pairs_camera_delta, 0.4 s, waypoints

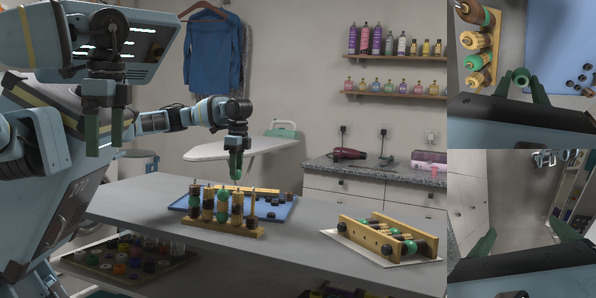R -217 -7 921, -5 99 15, 14 -15 98, 110. L 42 73 1684, -4 99 15, 43 -12 90, 39. Base. Camera 1338, 4 -99 -15

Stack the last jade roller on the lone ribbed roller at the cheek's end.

R: position x=+0 y=+0 z=+0 | L: position x=+53 y=-11 z=-154 rotation rx=+0.0 ry=+0.0 rz=+0.1 grip=-13 | base forward=+0 left=+0 turn_left=+0.0
